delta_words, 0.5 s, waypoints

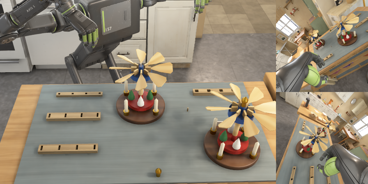R -183 697 1065, 1 100 0, 90 0 -44, 4, tips 16 33 124, 16 61 125, 6 43 74, -10 40 66, -21 39 59. L 266 697 1361, 0 100 0, -7 0 100, 32, tips 15 -23 124, 24 -71 125, 6 -70 126, -10 -40 66, -21 -39 60. Base. Camera 1008, 0 66 75, 100 0 0

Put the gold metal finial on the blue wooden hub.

R left 2 near 1 tipaway 0t500500500i500500500m500500500r500500500l500500500 L left 2 up 1 near 1 tipaway 0 open 1t500500500i500499500m500499500r500500500l499500500 B502513471
